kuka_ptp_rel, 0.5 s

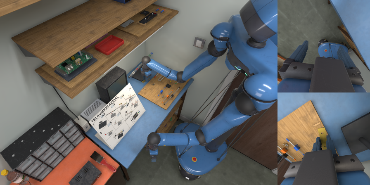R joints 23 23 92 0 -114 -56, 526 -400 104, 2 0 -100, 56 -83 1, 19. L joints 6 17 96 0 -113 -6, 528 260 76, 0 0 -100, 0 -100 0, 94. Torso joints 683. Base. Camera 591 642 1196, 1 -63 -77, -100 4 -4

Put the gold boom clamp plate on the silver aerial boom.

R: PTP_REL {A1 9.98, A2 10.48, A3 -10.77, A4 -0.23, A5 0.27, A6 -22.47}
R: GRIP(0.0)
L: PTP_REL {A1 -0.01, A2 0.02, A3 -0.06, A4 -0.01, A5 0.02, A6 0.01}
